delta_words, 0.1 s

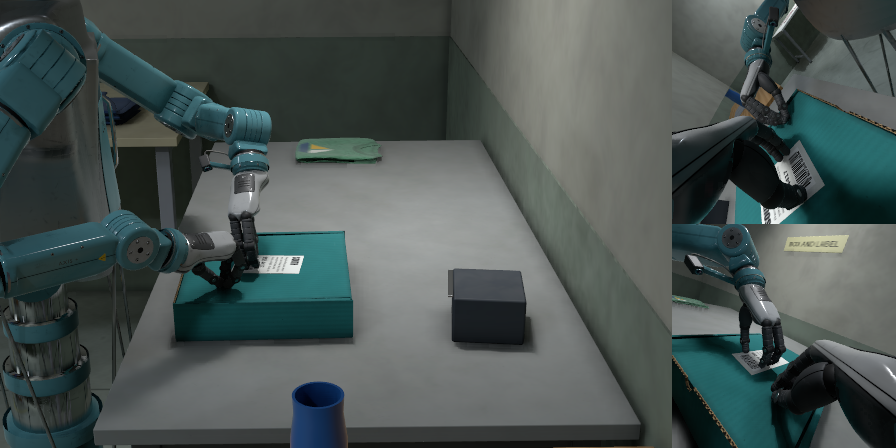R -184 601 1363, 11 85 52, 89 -32 33, 0, tips 15 41 124, 21 51 125, 5 51 125. L -147 601 1461, 14 99 -6, 4 5 100, 47, tips 15 -14 124, 21 -76 125, 4 -77 125. Base. Camera 681, 0 35 94, 100 1 0

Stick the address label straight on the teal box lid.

R down 3 near 1 tipaway 0t501504499i500497499m500498499 L left 13 down 2 away 1 tipaway 0 close 1t502498500i500500500m500500500 B500500500
